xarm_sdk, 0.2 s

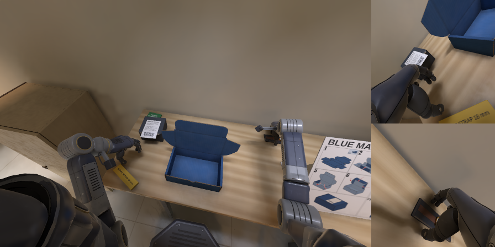R 618 -384 19, -3 -31 -95, 99 -10 0, 65, tips 15 7 125, 23 88 126, 6 88 125, -10 40 66, -21 39 59. L 370 302 67, 0 0 -100, -89 46 0, 58, tips 15 -10 124, 24 -83 126, 7 -83 125, -10 -40 66, -21 -39 60. Base. Camera 110 13 630, 65 11 -75, 16 -99 0
right.set_servo_cartesian([618.4, -384.5, 19.2, 179.9, 18.3, 84.2])
right.set_gripper_position(577)
right.move_thumb(15.4, 7.4, 124.6)
right.move_index(23.2, 87.6, 125.7)
right.move_middle(6.4, 87.5, 125.3)
right.move_ring(-9.8, 40.2, 65.7)
right.move_little(-21.0, 38.7, 59.2)
left.set_servo_cartesian([370.0, 301.6, 67.3, -179.8, -0.1, -117.4])
left.set_gripper_position(511)
left.move_thumb(14.8, -10.3, 124.3)
left.move_index(23.7, -83.4, 125.7)
left.move_middle(6.8, -82.7, 125.2)
left.move_ring(-9.8, -40.4, 66.5)
left.move_little(-21.4, -38.7, 59.5)
base.move(0.0, 0.0, 0.0)

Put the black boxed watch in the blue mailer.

right.set_servo_cartesian([618.3, -387.9, 18.0, 180.0, 14.2, 86.7])
right.set_gripper_position(535)
right.move_thumb(15.4, 11.4, 124.6)
right.move_index(23.2, 86.6, 125.7)
right.move_middle(6.4, 84.6, 125.3)
right.move_ring(-9.9, 40.2, 65.8)
right.move_little(-20.6, 38.7, 59.1)
left.set_servo_cartesian([370.0, 301.6, 67.1, -179.9, -0.1, -117.4])
left.set_gripper_position(512)
left.move_thumb(14.6, -10.1, 124.3)
left.move_index(23.7, -83.6, 125.7)
left.move_middle(6.7, -82.2, 125.2)
left.move_ring(-9.9, -40.2, 66.6)
left.move_little(-21.2, -38.7, 59.6)
